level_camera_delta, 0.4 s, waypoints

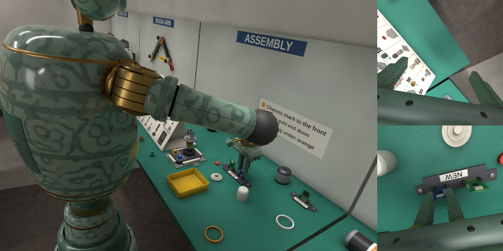R 267 569 799, 0 100 0, -50 0 87, 21. L -310 443 1223, 0 100 0, -94 -1 35, 110. Base. Camera 623, 3 44 90, 100 -8 0

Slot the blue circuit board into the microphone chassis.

R498464502500500500495 L500500500 B500500500
